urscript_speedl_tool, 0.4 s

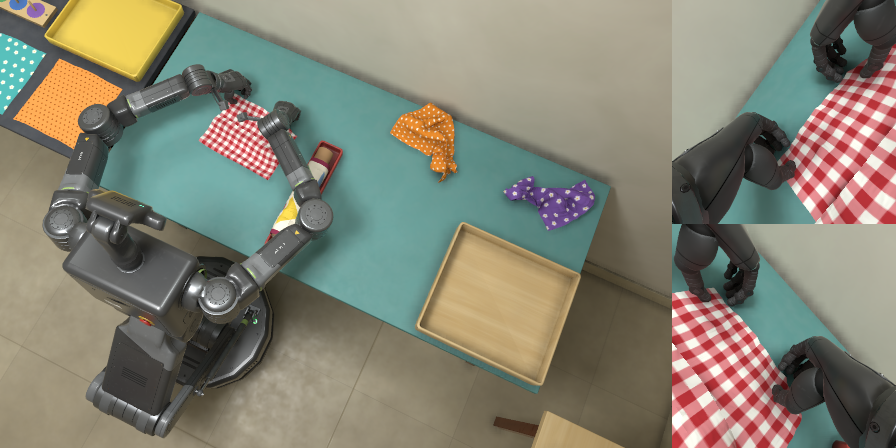R -160 1612 805, 0 100 -2, 21 2 98, 25, tips 16 30 123, 21 69 125, 4 71 125, -13 69 122, -28 71 109. L -305 1612 897, -2 100 -1, -79 -2 -62, 24, tips 16 -30 123, 21 -68 124, 4 -70 124, -12 -69 121, -28 -71 109. Base. Camera 1626, 1 96 28, 100 -1 0

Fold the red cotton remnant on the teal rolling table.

speedl(in_tool([-0.001, -0.010, 0.000, 0.00, 0.00, 0.00]), a=5) # right
rq_move(212) # right
set_thumb([0.000, 0.006, 0.000]) # right
set_index([0.000, -0.006, 0.000]) # right
set_middle([0.000, -0.009, 0.001]) # right
set_ring([0.000, -0.009, 0.000]) # right
set_little([0.000, -0.006, 0.000]) # right
speedl(in_tool([0.000, 0.009, 0.000, 0.00, 0.00, 0.00]), a=5) # left
rq_move(215) # left
set_thumb([0.001, -0.006, -0.001]) # left
set_index([0.000, 0.010, 0.000]) # left
set_middle([0.000, 0.007, 0.000]) # left
set_ring([0.000, 0.013, 0.000]) # left
set_little([0.000, 0.013, 0.000]) # left
set_base([0.000, 0.000, 0.000])
